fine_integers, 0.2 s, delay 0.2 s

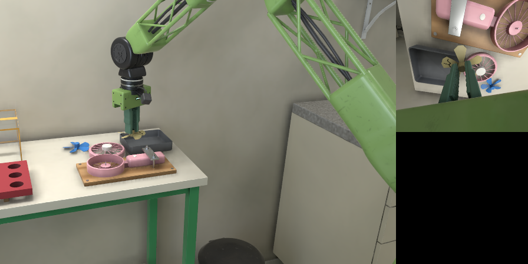R 937 1 893, 0 0 -100, 0 100 0, 14. Camera 47 851 1369, 57 -75 -35, -78 -62 5
93678,128,89341,4,-31404,-42,1441

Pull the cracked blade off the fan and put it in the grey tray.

95645,-7356,88084,-8,-31415,7,0
